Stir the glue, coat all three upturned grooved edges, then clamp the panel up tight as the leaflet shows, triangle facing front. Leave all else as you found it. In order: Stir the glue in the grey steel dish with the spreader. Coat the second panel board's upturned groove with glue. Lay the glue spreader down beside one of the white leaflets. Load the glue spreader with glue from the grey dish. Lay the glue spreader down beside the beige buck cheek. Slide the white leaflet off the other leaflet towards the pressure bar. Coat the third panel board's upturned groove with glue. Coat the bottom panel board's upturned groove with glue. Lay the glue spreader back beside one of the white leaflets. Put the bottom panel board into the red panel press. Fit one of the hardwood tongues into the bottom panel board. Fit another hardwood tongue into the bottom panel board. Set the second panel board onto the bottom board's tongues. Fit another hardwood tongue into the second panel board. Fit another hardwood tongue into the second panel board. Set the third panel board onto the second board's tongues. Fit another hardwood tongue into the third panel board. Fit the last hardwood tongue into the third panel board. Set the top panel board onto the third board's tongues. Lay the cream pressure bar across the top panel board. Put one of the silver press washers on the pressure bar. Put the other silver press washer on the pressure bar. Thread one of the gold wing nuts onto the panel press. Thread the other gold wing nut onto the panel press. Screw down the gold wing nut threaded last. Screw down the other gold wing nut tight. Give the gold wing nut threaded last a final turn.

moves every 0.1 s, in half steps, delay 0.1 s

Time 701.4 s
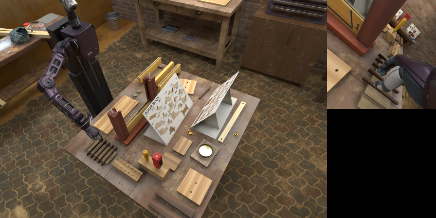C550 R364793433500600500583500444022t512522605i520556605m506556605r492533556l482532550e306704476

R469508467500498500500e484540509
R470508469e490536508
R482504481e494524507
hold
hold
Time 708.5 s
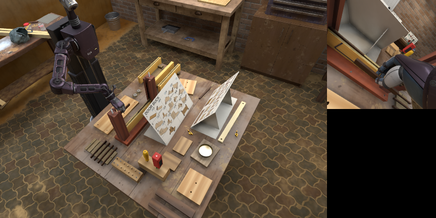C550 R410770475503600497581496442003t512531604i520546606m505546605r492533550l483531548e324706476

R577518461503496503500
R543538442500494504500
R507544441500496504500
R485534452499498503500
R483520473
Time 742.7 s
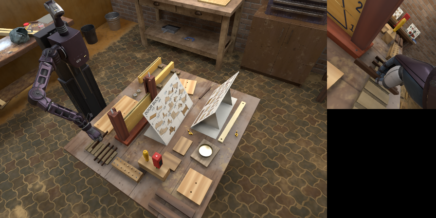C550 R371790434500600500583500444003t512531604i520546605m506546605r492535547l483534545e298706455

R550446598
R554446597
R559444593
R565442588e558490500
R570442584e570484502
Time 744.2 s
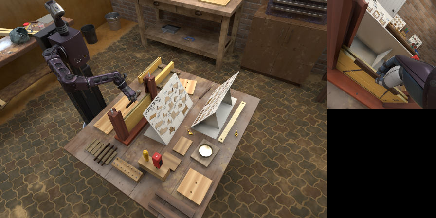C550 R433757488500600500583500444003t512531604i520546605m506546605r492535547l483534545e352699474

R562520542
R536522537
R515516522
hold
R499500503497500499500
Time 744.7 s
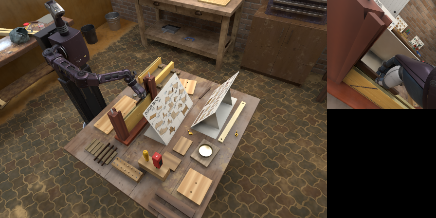C550 R442761495500600500583500444003t512531604i520546605m506546605r492535547l483534545e360703483

hold
hold
R499506503499500496500
R497510503496500495500
R497512503
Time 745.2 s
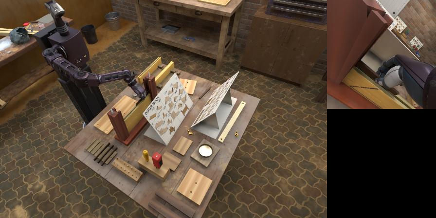C550 R442761495502600498583497444003t512531604i520546605m506546605r492535547l483534545e360703483

R499510503
R499508503
R499506503
R499506503
R499508503
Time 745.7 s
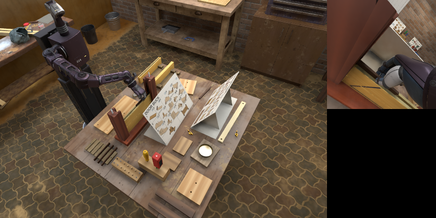C550 R442764495503600497583496444003t512531604i520546605m506546605r492535547l483534545e360705484

hold
Rl500499501
Rt501508497
Rm499494497
Rl500499501
Rt500505499i499497499m500497499
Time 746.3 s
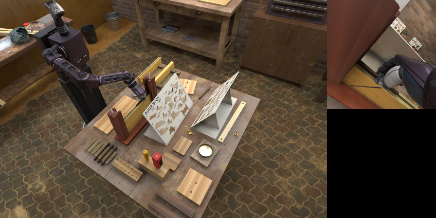C550 R442765495503600497583496444003t512531604i520546605m505546605r492535547l482533546e360706484

Rt500501500i500501500m501500500l500501500
Rt500498500i500503500m500502500l500501499
Rt500496500i500504500m500504500
Rt500491500i500509500m500509499r500500501l501500501
Rt500489500m500510499r500498503l500500501
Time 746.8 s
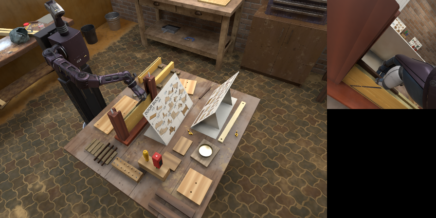C550 R442765495503600497583496444011t512528604i520551605m506551605r492535547l482533546e360706484

Rt500493501i500505500m499508500r500499505
Rt500498500m499502500l500500501
Rt500501500r500500502
Rm500498500r500500502l500500501
Rl500500501
Rr500500502l500500501
Rr500500502l501500501
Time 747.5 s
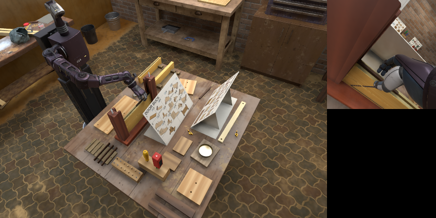C550 R442765495503600497583496444022t512522604i520556605m505556605r492534554l482533548e360706484

R501496502l501500501
R498476501r500500502
R492458497l500500501
R464452480501500502500
R435460461e442468437
R412470447503500503500e423470425
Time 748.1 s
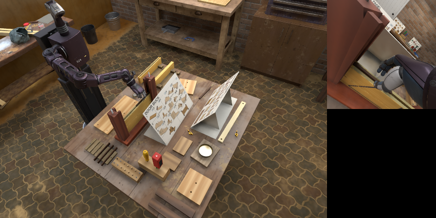C550 R440759493502600497583497444022t512522604i520556605m505556605r492534556l482533550e357702480

R405480446e413478429
R400492450503498503500e407490436
R400506454e404498444
R399522457501498504500e403506453
R401534458e407510462
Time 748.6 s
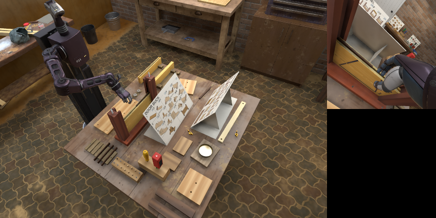C550 R414755479501600499583498445022t512522604i520556605m505556605r492534556l482533550e332698461

R406546458e408518470
R411556456e411522477
R420560450e416522484
R426564446e427520490
R437564439e433518495
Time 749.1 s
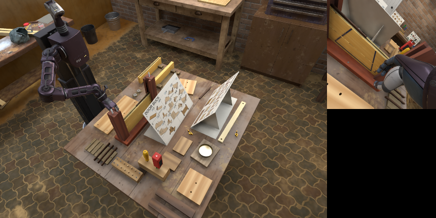C550 R394767468500600500584499445022t512522604i520556605m505556605r492534556l482533550e314702456

R442562431e441516498
R449558421497502499500e452512500
R455556415
R463550409
R468544405
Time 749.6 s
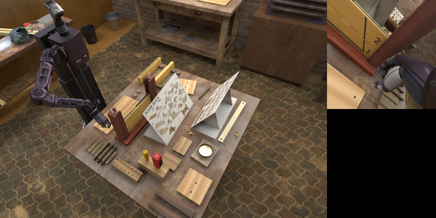C550 R380782449501600499583499445022t512522604i520556605m505556605r492534556l482533550e301706455

R473538401500500500500
R475536400501502502500
R483526414
R487520430
R489516440500500500500
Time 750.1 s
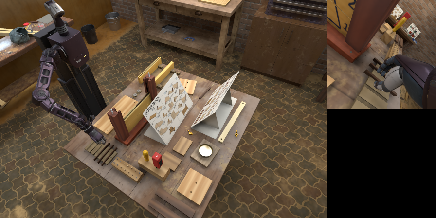C550 R373793424500600500583500444022t512522604i520556605m505556605r492534556l482533550e305708456

R492510454
R498502473
R498500494
hold
hold
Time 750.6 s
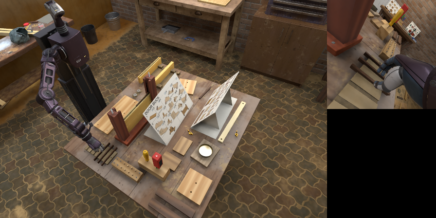C550 R372795415500600500583501444022t512522604i520556605m505556605r492534556l482533550e309708456

hold
R501498504499500498500
R500506504
R500520504e500524506
R500528504e503532507
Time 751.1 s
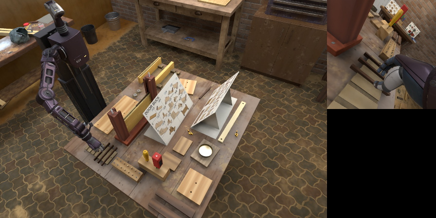C550 R372795415500600500583500444022t512522604i520556605m505556605r492534556l482533550e309709456

R498530505e506528509
R499526503498500501500e507524508
R499522503
R500516504
R500506504
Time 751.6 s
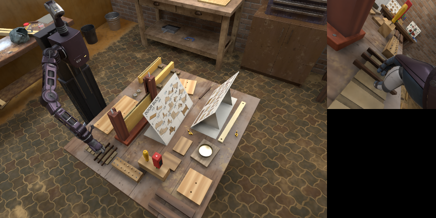C550 R372802416500600500583500444022t512522604i520556605m505556605r492534556l482533550e311715458

R499502503
hold
hold
hold
hold
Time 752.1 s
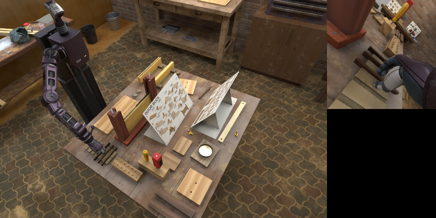C550 R372803416500600500583500444021t512522604i520556605m505556605r492534556l482533550e311716459

hold
hold
Rt501501501
hold
Rt500505500i500495500m500496500
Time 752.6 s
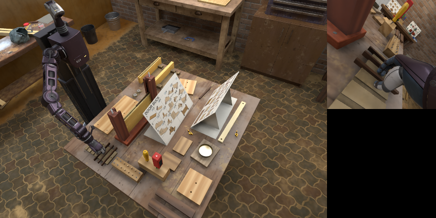C550 R372803416500600500583500444021t512522605i520556605m505556605r492534556l482533550e311716459

Rt500506500
Rt500507499i500494500m500496500
Rt500506500i500494500m500496501
Rt500506500i500494500m500496501
Rt500505500i500494500m500495500
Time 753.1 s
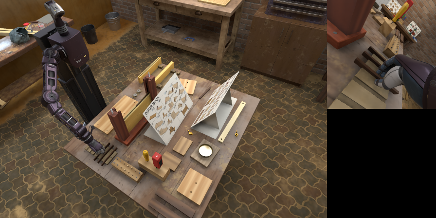C550 R372803416500600500583500444010t512528605i520550606m505551605r492534556l482533550e311716459

Rt500507499i499494499m500494499
Rt500503499i499499499m500494499
Rt500505499i499497499m500499500
Rt501509497i499495498m500498498r500500499
Rt501514495i499492498m500496497r500500497l500500498
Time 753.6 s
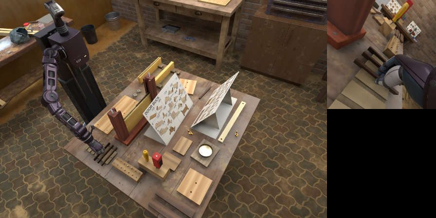C550 R372803416500600500583500444005t512530605i520547606m505547606r492534556l482533550e311716459

Rt502516494i498491497m499494496
Rm499494497l501500498
Rt501514495r500500498l501501498
Ri498492497r500500498
hold
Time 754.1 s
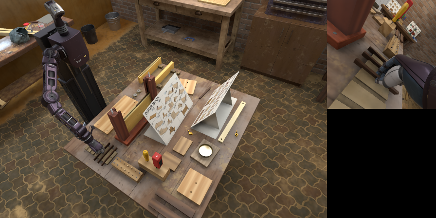C550 R372803416500600500583500444002t512531605i521546606m505547605r492534552l483534547e311716459

Rr500500498l500500498
Rr500500498l501499500
Rt501512496i499495498
hold
Rl501499501
hold
hold
Ri499497499l501499501
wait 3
R500476504
R501452508e475466486
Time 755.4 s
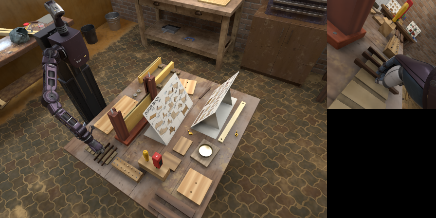C550 R372803416500600500583500444003t512531605i521546606m505547605r492534550l484531547e311716459

R502442527l500499501e460458486
R503448551499502496500
R506450569
R511446586498502494500l500499501
R518440598496502495500
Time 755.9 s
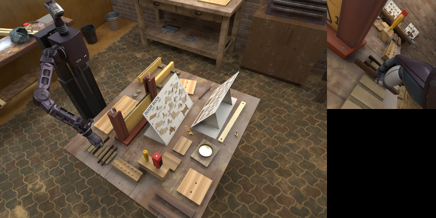C550 R372792423501600499582498443003t512531605i521547606m505547605r492534550l483530548e301709456

R528436601496502495500i499497499
R537436602497502497500
R547438600499502498500e520488496
R551440596500502500500e542488496
R559440593500502500500e555490497
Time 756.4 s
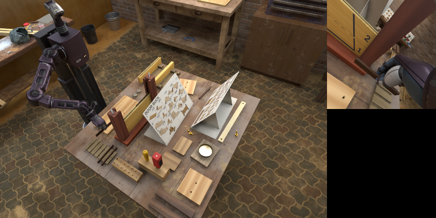C550 R380776448505600496581493442003t512532605i521547606m505547605r492534550l483530549e296707456

R565440588499504503500e574490501
R572442583e588486505
R581444578501502504500e600480512
R590448567502502506500e605480520
R598454551502500506500e604480527
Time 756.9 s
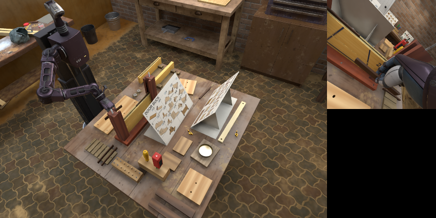C550 R396762469504600495579494440003t512532605i521547606m505547605r492534550l483530549e316704457

R607464524504498505500e598484534
R603482493507494506500e580486533
R577506456508492503500e546506523
R542526433505490502500e513522510
R507532437
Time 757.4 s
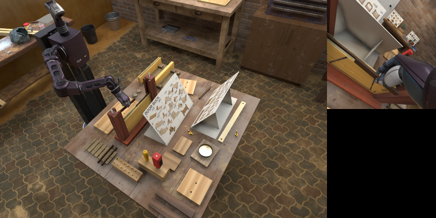C550 R421756470498600501582502442003t512532605i521547606m505547605r492534550l483530549e338702464

R487526458
R487512479499500498500
hold
hold
R496502501500496494500
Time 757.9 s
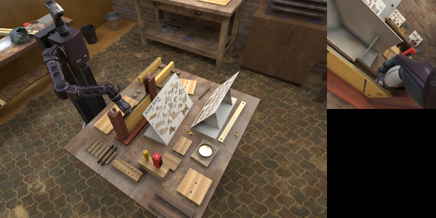C550 R420761462498600502583503444003t512532605i521547606m505547605r492534550l483530549e336704464

R494504502502492488500
R494506502
R499508503
R501510504
R501508504
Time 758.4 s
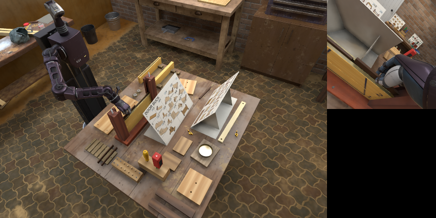C550 R420762462503600502585499447003t512532605i521547606m505547605r492534550l483530549e333706463

R499506503
R499506503
R499506503
R499506503
R499504503
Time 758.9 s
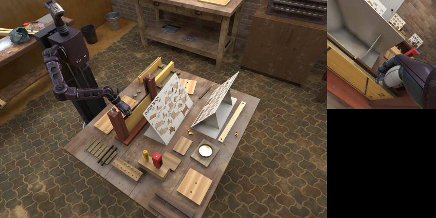C550 R420764462503600503585499447003t512532605i521547606m505547605r492534550l483530549e333707463

hold
hold
Rt500506498i500498499m500497498
Rt500499500i500499500m500499500
Rt500498500i500502500m500502500
Rt500496500i500505500m500504500
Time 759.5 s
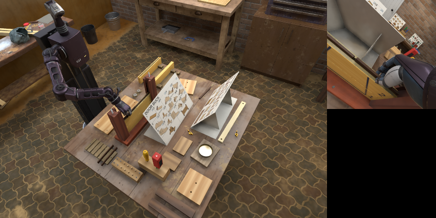C550 R420765462503600502585499447005t512530605i521547606m505547605r492534550l483530549e333707463

Rt500492500i500512500m500510500r500500501l500501500
Ri500511499m500508500r500500502l500502501
Ri499510499r500499502
Rt500499499i499502499r500500502l500502501
Ri499498500
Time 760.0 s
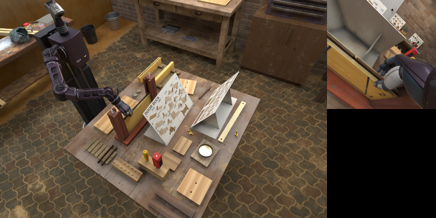C550 R420765462503600503585499447023t512522605i521559605m505556605r492534551l483531549e333707463

Rr500500502
hold
Ri500499500r499500502
hold
hold
R500476504t500488500i500511500m500511500r500500501
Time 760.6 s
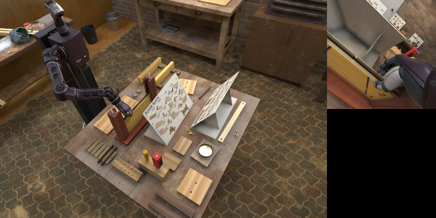C550 R420765462503600502585499447021t512523604i520557605m505557605r491534555l482532550e333707463

R499456513500502500500
R495452547498514501500m500509500
R489464586496526501500e525484509
R489480612496534501500i500501500e545484521
R492492620496536501500e565470532
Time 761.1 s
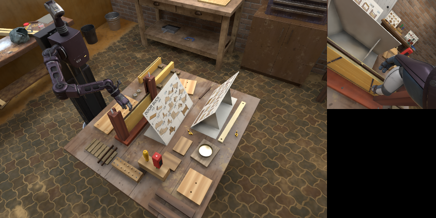C550 R418757473503600501578498437044t512511604i520567605m505568605r492533555l482532550e334704463

R496514618496536501500e581468547
R498534613496534501500e592456562
R499550606499530503500e596460578
R500556601501528502500e591466586
R498558602503528503500e584482596
